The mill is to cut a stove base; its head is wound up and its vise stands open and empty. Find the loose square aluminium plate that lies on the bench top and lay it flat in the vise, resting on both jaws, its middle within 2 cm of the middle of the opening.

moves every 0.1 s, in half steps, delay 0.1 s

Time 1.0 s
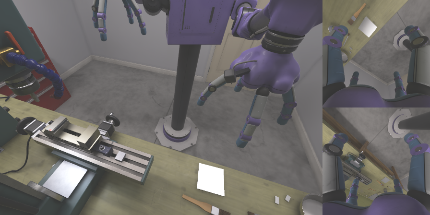C546 R456551415500600500595500468196t500390679i609500679m500609679r391500679 L557577323500600500405500532195t500610679i610500679m500390679r390500679

hold
Ri503500499r497500499
Ri513500494r487500494
Ri523500489r477500489
Ri526500486r474500486
Ri521500486r479500486
Ri514500489r486500489
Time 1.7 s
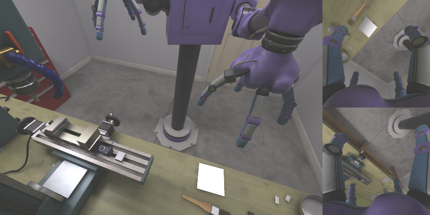C546 R456551415500600500595500468196t500390679i635500667m500609679r365500667 L557577323500600500405500532195t500610679i610500679m500390679r390500679

Ri509500492r491500492
hold
Rt500501500m500499500
R502500493499502498500t500512500m500488500 L500498500
R505502484500504494500 L499494498498500501500
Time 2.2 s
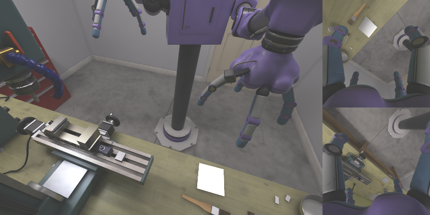C546 R456551415500600500595500468196t500391679i646500657m500608679r354500657 L557577323500600500405500532195t500610679i610500679m500390679r390500679

R510504472500506487500t500510500m500489500 L499488496496500501500
R516506457500510481500t500506499m500490499 L498482494494500502500
R525508444501512475500t500505500m500489500 L500474494492500502500
R534512435499514471500t500506500m500489500 L500468492490500503500
R539516429496514468500t500507500m500488500 L500464492491500505500
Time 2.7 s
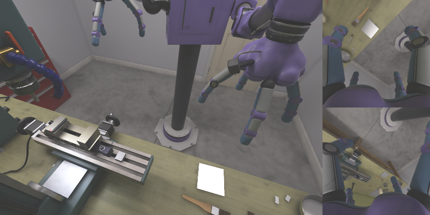C546 R461553404516599500591485460162t500407679i646500657m500588679r354500657 L557572322498600495405500532195t500610679i610500679m500390679r390500679

R543520428494514466500t500508500m500489500 L498456492489498505500
R544520432493514464500t500508500m500489500 L500452492487498504500
R543520436493514463500t500508500m500488500 L500448492485500505500
R542522441493514463500t500508500m500490500 L500444492483500505500
R541522443493514463500t500508500m500495500 L500442494483500505500
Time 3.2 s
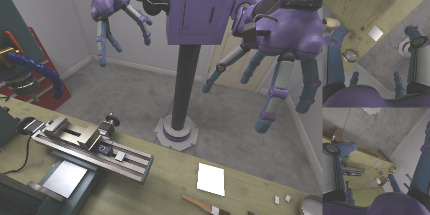C546 R474558386546589493576457451133t500419679i646500657m500571679r354500657 L556559319494598483405500531195t500610679i610500679m500390679r390500679

R538520448493514464500t500508500m500497500 L501440497483500507500
R535518451493516464500t500508500m500498500 L502438499483498507500
R533518456491516465500t500504500 L504438501483498505500
R529518460491516465500t500505500 L504438501483500505500
R526516461491518465500t500502500i500500501m500497500r500500501 L503440503483500505500
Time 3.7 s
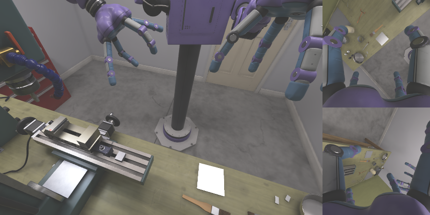C546 R484562372570569481551434445117t500430679i646500657m500567679r354500657 L557542318489594467405499530195t500610679i610500679m500390679r390500679

R524516463493518464500t500506499i496500503m500490498r504500503 L506440506483498505500
R519514467494520466500t500502500i499500501m500496500r501500501 L505442509485498505500
R515514468494520466500i501500500m500503500r499500500 L505444509485500507500
R514512471494520468500 L505448511485500507500
R513512473494522468500 L507452510487500504500
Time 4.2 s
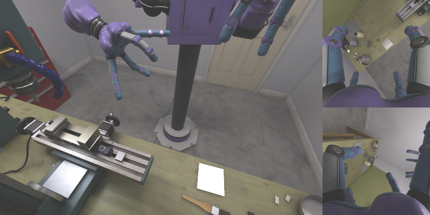C546 R490566362583544465518420443110t500434679i646500657m500563679r354500657 L558526319484587453405499530195t500610679i610500679m500390679r390500679

R509510474494524468500 L505458511489500504500
R505510475495524470500 L503462510489500504500
R504510478495524470500 L505468509490498503500
R502508480497526470500 L505474509492498502500
R500508481497526471500 L502480506494500502500
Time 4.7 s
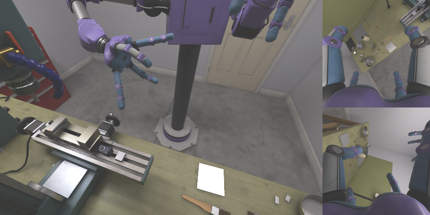C546 R491568355582519446483418446113t500434679i645500659m500566679r355500659 L560515322482580444404498529195t500610679i610500679m500390679r390500679

R500508481500526473500 L503488503
R500508481500528473500 L503494501498500501500
R497506484502528474500
R498506486505528475500
R500508485505528475500 L502500499
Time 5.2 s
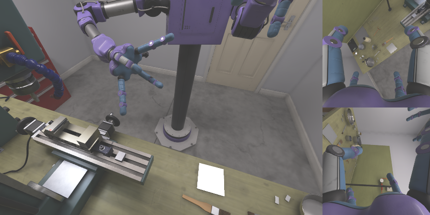C546 R490569349569501427451427453113t500434679i645500659m500566679r355500659 L559513322481579442404498529195t500610679i610500679m500390679r390500679

R498506488507528475500
R500504487509526476500
R502504485509526476500
R503504482512526477500
R507504481516524476500
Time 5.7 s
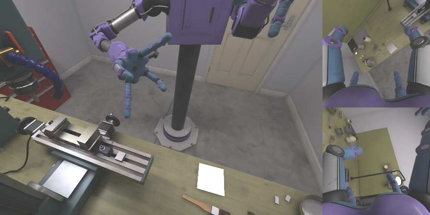C546 R489570345547494412425444464113t500434679i645500659m500566679r355500659 L560513322481579442404499529195t500610679i610500679m500390679r390500679

R507506481518522478500
R510508478519520480500
R511510474521518481500
R514512471524516482500
R515518468528514481500
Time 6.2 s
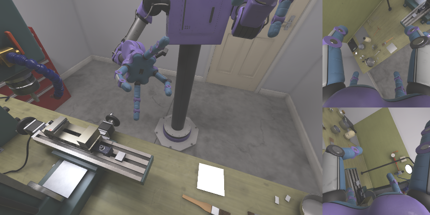C546 R491573338530503405410466471113t500434679i645500659m500566679r355500659 L560513322481579442404499529195t500610679i610500679m500390679r390500679

R520522462530512482500
R527528458533510484500
R531532457533510486500
R534536456536508487500
R538538453536508487500
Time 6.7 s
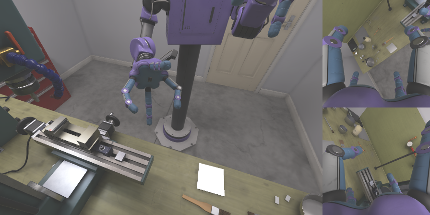C546 R498581328522526406404489474113t500434679i645500659m500566679r355500659 L560513322481579442404499529195t500610679i610500679m500390679r390500679

R544538453536506489500
R549540456537506491500
R552542457537506493500
R556542458537506493500
R560542458536506495500
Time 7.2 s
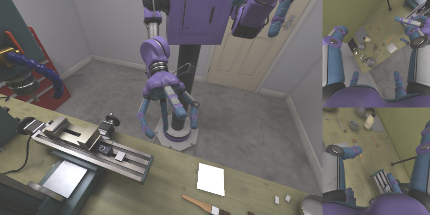C546 R511593316522554419403507478113t500434679i645500659m500566679r355500659 L560513322481579442404499529195t500610679i610500679m500390679r390500679

R563542460537508497500
R566542463537510497500
R567544467535510499500
R568546469536512501500
R569548472535514504500
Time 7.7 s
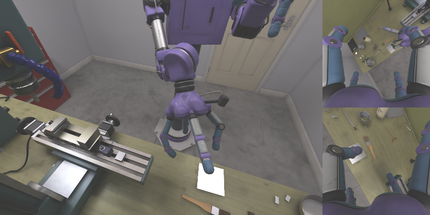C546 R528606306518578440402515490113t500434679i645500659m500566679r355500659 L560513322481579442404499529195t500610679i610500679m500390679r390500679

R570550476531516505500
R569552481530518508500
R562552485526520509500
R555552489519520509500
R549552495515518508500
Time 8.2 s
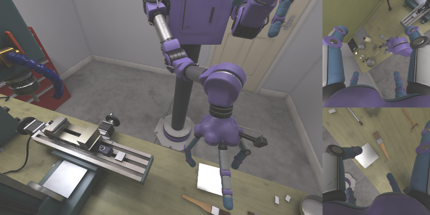C546 R546620302504593463401508511113t500434679i645500659m500566679r355500659 L560513322481579442404499529195t500610679i610500679m500390679r390500679

R546554498513518509500
R536548501509516508500
R524536503504512505500
R513522502501508502500
hold
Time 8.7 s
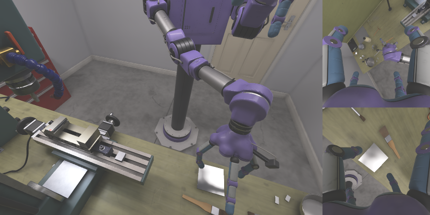C546 R555632302492596472403500525113t500434679i645500659m500566679r355500659 L560513322481579442404499529195t500610679i610500679m500390679r390500679

hold
hold
R498502501
R492512500
R486522502
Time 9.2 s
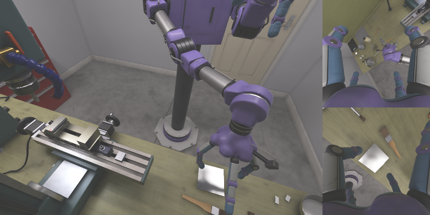C546 R555633302492596472403500526113t500434679i645500659m500566679r355500659 L560513322481579442404498529195t500610679i610500679m500390679r390500679

R484540503
R486552502
R489560504
R494556502
R498546501
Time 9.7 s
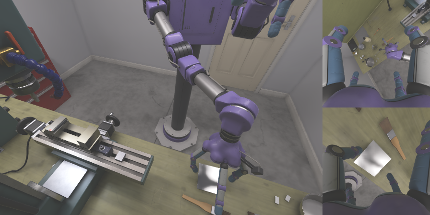C546 R552646303492596472403500526113t500434679i645500659m500566679r355500659 L560513322481579442404498529195t500610679i610500679m500390679r390500679

R498536501
R497528499
R499522498
hold
R501510502
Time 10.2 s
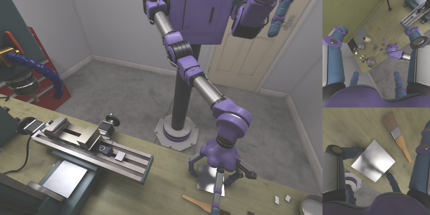C546 R551653303492596472403500526113t500434679i645500659m500567678r355500659 L560513323481579442404499529195t500610679i610500679m500390679r390500679

Rt500499500
Rm500499501
Rt500505500m500495501
R500504500
R500498500
R500498500499500498500t500505500m500495500
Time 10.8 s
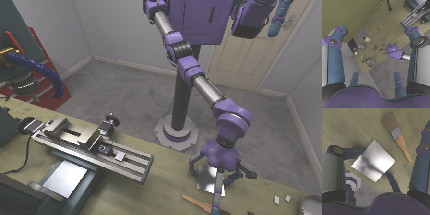C546 R551653303492596472403499526107t500438679i645500659m500565679r355500659 L560513322481579442404498529195t500610679i610500679m500390679r390500679

R500498500t500505500m500495500
Rt500500501m500495500
Rt500498500m500495500
Rm500495500
Rm500494500
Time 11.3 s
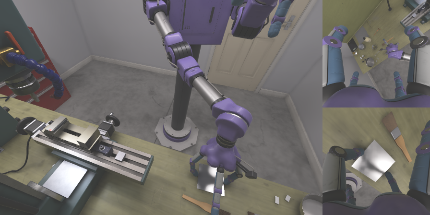C546 R551652303493596471403500526099t500440679i645500659m500558679r355500659 L560513322481579442404498529195t500610679i610500679m500390679r390500679

Rm500494500
Rm500494500
Rt500501500m500499500
Rt500506499i499500500m500492498r501500500
Ri498500502r502500502
Rt500506499i498500502m500492498r502500502
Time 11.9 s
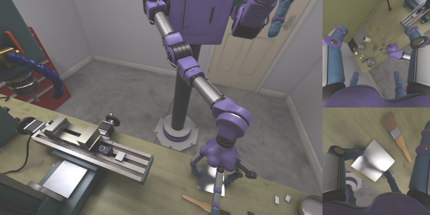C546 R551652303493596471403500526092t500440679i644500659m500551679r356500659 L560513322481579442404498529195t500610679i610500679m500390679r390500679

Rt500506499i499500501m499492498r501500501
Rt500505499i498500501m499492498r502500501
R500500500t500505499i497500502m499492498r503500502
Rt500506499i497500502m499491498r503500502
Rt500507499i493500505m499489497r507500505
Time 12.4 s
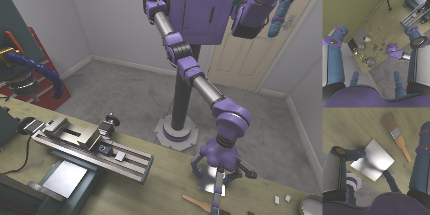C546 R551652303493596471403500526081t500446678i639500664m501546678r361500664 L560513322481579442404498529195t500610679i610500679m500390679r390500679

Rt500508498i492500506m500488496r508500506
Ri492500505m500487496r508500505
R500500500t500509497i494500503m500486495r506500503
Rt500510497i496500503m500485495r504500503
Rt500511497i494500503m500483494r506500503
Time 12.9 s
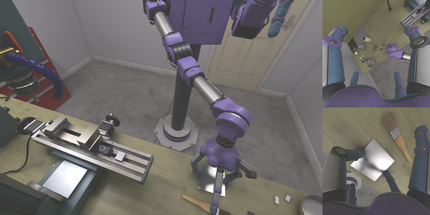C546 R551652303493596471403500526081t500446678i629500670m500546678r371500670 L560513322481579442404498529195t500610679i610500679m500390679r390500679

R500492500t500512497i494500504m500482494r506500504
R498482501
R494470502t500514496i495500502m500480493r505500502
R490464503t500515496i497500501m500479492r503500501 L500500500
R484452503500498500500i497500501r503500501
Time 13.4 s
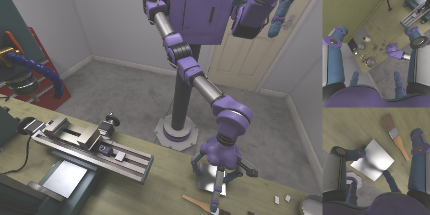C546 R551649303493596471403500526081t500446678i622500675m500546678r378500675 L560513322481579442404498529195t500610679i610500679m500390679r390500679

R476440503498496501500i497500502r503500502
R463428507498494501500
R453420510499492503500
R441418512497492503500
R434422516495492504500
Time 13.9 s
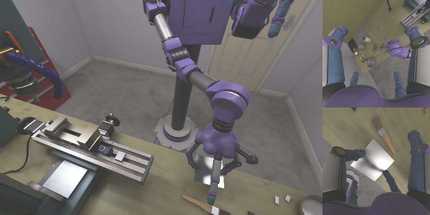C546 R543632305494595469402501521081t500446678i617500677m500546678r383500677 L560513322481579442404498529195t500610679i610500679m500390679r390500679

R428426518494492502500
R425432521494490502500
R420438525492492502500
R417442528491494505500
R415448529492496502500
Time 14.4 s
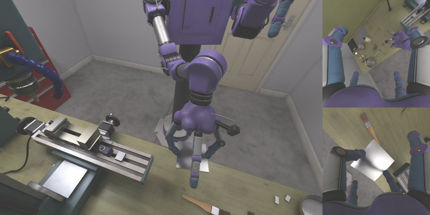C546 R523612310495592462401500513081t500446678i617500677m500546678r383500677 L560513322481579442404498529195t500610679i610500679m500390679r390500679

R411452532492496502500
R408458535492498502500
R409464537492500502500
R407468537494502502500
R406474540494504502500
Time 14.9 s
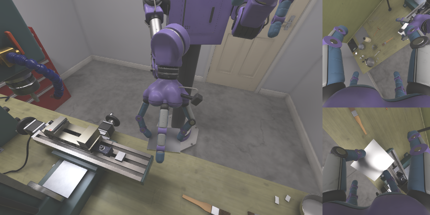C546 R500600319495588453401499510081t500446678i617500677m500546678r383500677 L560513322481579442404498529195t500610679i610500679m500390679r390500679

R406478540494506500500
R404484540496508499500
R404488540496510499500
R404492540496510501500
R404496540498512501500
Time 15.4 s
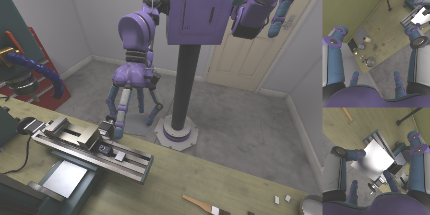C546 R474595330491585448401500516081t500446678i617500677m500546678r383500677 L560513322481579442404498530195t500610679i610500679m500390679r390500679

R403500538499512498500
R402504535499512498500
R401508531500512500500
R403512524500512500500
R407512516500510500500
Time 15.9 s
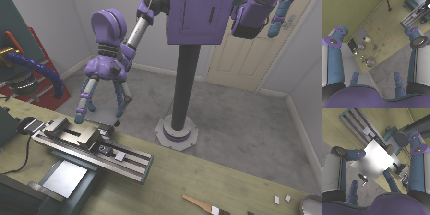C546 R448595339486584448404500527081t500446678i617500677m500546678r383500677 L560513322481579442404498530195t500610679i610500679m500390679r390500679

R420510504501508497500
R436508495
R453506489500502500500
R467504489
R483500493
